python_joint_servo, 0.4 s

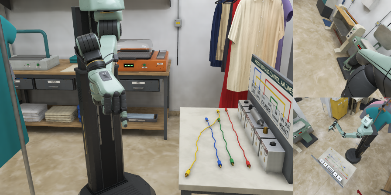R joints 35 46 99 22 -112 -21, 651 -299 343, 0 0 -100, 100 0 0, 80, tips 20 -13 147, 19 120 150, 8 53 90, -13 49 80. Torso joints 654. Base. Camera 1402 -688 707, -77 54 -34, 58 82 -2
arm.servo_j([0.618, 0.811, 1.722, 0.385, -1.955, -0.366])
arm.gripper.move(0.080)
arm.move_thumb(0.020, -0.013, 0.147)
arm.move_index(0.019, 0.120, 0.150)
arm.move_middle(0.008, 0.053, 0.090)
arm.move_ring(-0.013, 0.049, 0.080)
torso.move(0.654)
base.move(0.000, 0.000, 0.000)

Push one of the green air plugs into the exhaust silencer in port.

arm.servo_j([0.621, 0.810, 1.728, 0.388, -1.959, -0.365])
arm.move_thumb(0.019, -0.013, 0.148)
arm.move_index(0.020, 0.125, 0.148)
arm.move_middle(0.007, 0.053, 0.090)
base.move(0.090, 0.007, 0.159)
